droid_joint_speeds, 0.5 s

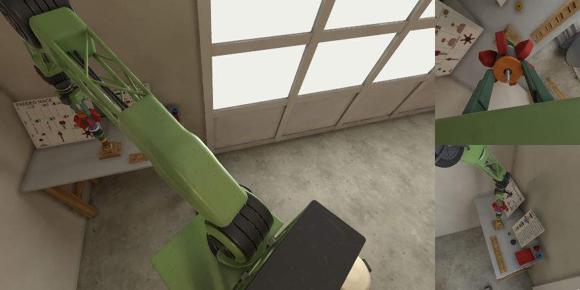R joints -6 57 79 0 44 -114, 1011 107 338, 0 0 -100, -86 -51 0, 55. Torso joints 873. Base. Camera -7 143 1066, 43 -42 -80, -70 -71 0

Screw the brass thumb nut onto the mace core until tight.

[0.00, 0.00, 0.00, 0.00, 0.00, 0.00, 0.35, 0.000, 0.000, 0.000, 0.000]
